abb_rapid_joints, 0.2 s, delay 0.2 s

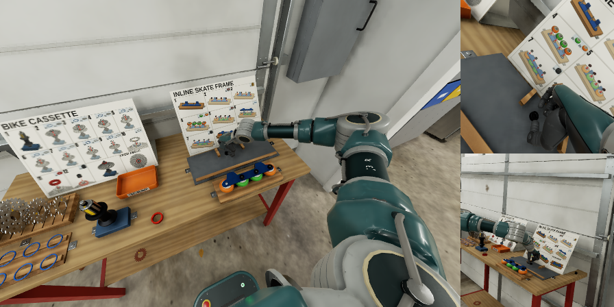R joints 83 56 -105 94 61 -37 37, 606 -216 15, 1 -1 -100, 95 31 1, 16, tips 17 25 106, 17 69 107, 7 43 74, -10 40 66, -21 39 60. Torso joints 705. Base. Head -23 48. Camera 127 -35 575, 62 -26 -74, -39 -92 0
MoveAbsJ [83.1,55.6,-105.3,94.1,60.8,-36.6,36.8], vmax, fine, tool0;
g_MoveTo 15.7;
Set_thumb [17.1,25.5,106.2];
Set_index [17.2,68.9,107.5];
Set_middle [6.6,43.5,73.7];
Set_ring [-9.9,40.2,65.7];
Set_little [-21.2,38.8,60.0];
Set_torso [705.5];
Set_base [0.0,0.0,0.0];
Set_head [-22.7,47.8];

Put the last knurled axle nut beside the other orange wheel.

MoveAbsJ [81.5,55.1,-105.2,93.1,59.5,-35.4,37.4], vmax, fine, tool0;
Set_thumb [17.7,24.8,106.2];
Set_index [16.9,69.3,107.7];
Set_middle [6.6,43.6,73.5];
Set_ring [-10.0,39.7,64.9];
Set_little [-20.9,38.7,59.9];
Set_base [0.2,0.1,0.0];
Set_head [-22.5,47.8];
